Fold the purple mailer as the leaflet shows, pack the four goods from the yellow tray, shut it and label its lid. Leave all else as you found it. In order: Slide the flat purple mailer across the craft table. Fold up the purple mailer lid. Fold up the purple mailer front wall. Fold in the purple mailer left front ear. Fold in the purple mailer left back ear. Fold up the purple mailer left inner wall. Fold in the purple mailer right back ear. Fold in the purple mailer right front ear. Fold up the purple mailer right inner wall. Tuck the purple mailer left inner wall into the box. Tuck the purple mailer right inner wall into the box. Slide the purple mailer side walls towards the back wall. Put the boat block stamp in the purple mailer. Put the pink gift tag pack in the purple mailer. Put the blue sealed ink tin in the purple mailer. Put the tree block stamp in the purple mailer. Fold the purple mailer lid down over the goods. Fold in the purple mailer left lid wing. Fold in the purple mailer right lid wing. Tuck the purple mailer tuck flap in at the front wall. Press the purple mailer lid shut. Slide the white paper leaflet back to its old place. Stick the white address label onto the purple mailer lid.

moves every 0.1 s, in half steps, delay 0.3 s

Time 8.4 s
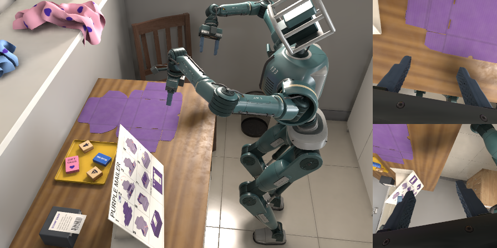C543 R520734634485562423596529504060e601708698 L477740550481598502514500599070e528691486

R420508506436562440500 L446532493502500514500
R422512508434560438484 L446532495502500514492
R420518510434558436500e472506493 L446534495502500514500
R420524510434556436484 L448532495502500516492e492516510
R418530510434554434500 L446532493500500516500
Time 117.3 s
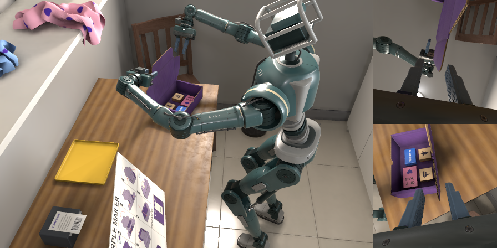C543 R485743650473574439408498539034e570724663 L457729586541532585410501543035e491723491

hold
R492518486500502500497 L508508521500500500496
R486536473499504498500 L515514539501500502491e500524522
R483544466499504496492 L519518550e498524529
R483538468499504496482 L517518545500500500487
R490524478 L511512530
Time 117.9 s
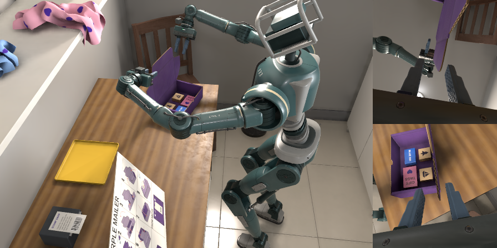C543 R485744649472574439408498539034e570725663 L457729587541532585410501543031e491724492

hold
hold
R501500502500500500487 L501502502500500500487
hold
L500500500
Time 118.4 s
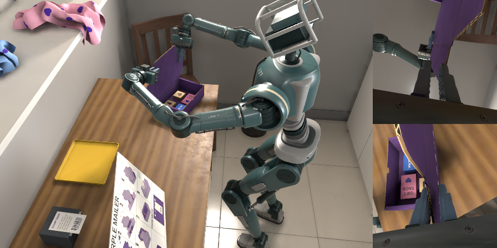C543 R482752643473574439409501542013e569730661 L461732596541532586410500543013e491727497

hold
L501500497502500506500
L511504494517500539500
L520508490533500575500
L525512486543500595500
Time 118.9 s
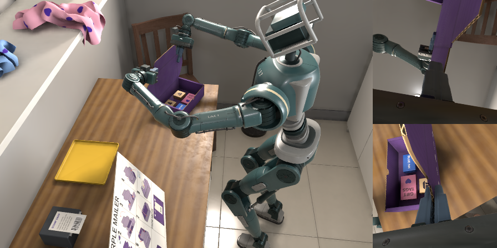C543 R482752643473574439409501542002e569730661 L461733596541531586410500543000e491728497

L523514487545500596500e531552430
L522520490545500596500
L518524491545500596500
L511528494543500597500
L506530498544500599500
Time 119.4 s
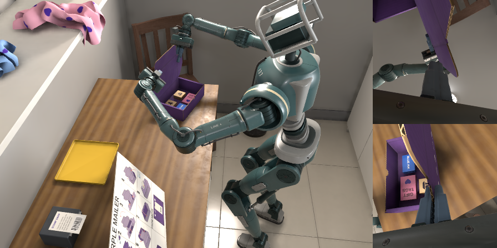C543 R482752643472574439409501542002e569730661 L465735594523525594430436533000e495737482

L502532499543500597500e546594530
L498532501539500586500e541582540
L498510501513500527500e511524513
L503486501483500461500e479460478
L502470499466500427500
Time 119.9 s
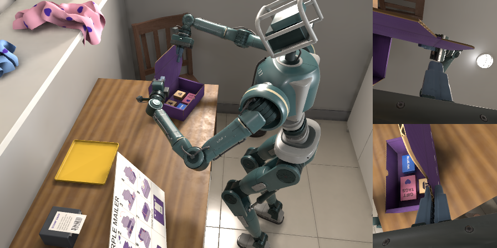C543 R482752643472574439409501542002e569730661 L468742592513498599508400496000e506759480

L500474500462500418500
L494474502462500418500
L493476503465500424516
L495484498477500451500
L497494486491500482527
